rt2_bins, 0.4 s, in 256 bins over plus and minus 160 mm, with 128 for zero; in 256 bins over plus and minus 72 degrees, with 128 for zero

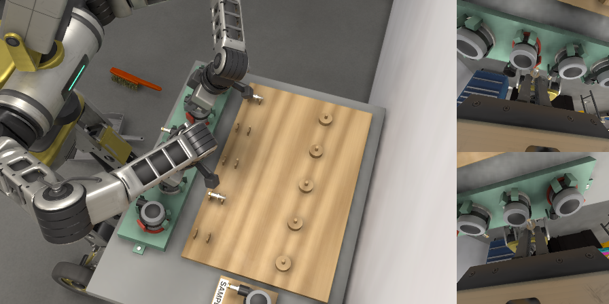R 333 -102 108, -50 0 -87, 0 -100 0, 10. L 333 105 107, -49 0 -87, 0 -100 0, 10. Base. Camera 676 -626 1174, -17 50 -85, 95 32 0

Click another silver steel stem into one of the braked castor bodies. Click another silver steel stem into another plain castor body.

0 79 160 114 128 128 128 255 79 159 114 128 128 128 255 128 128 128
